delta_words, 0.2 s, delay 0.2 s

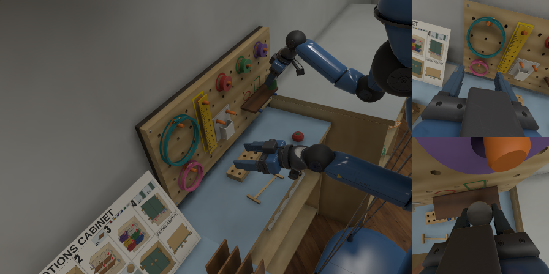R 166 725 1207, -40 87 30, 59 -1 81, 50. L 4 662 687, -86 24 45, 47 0 89, 69. Base. Camera 1016, -11 64 76, 99 17 0

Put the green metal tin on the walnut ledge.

R left 16 down 4 away 8 cw 1 tipleft 1 close 6 L right 1 B500500500
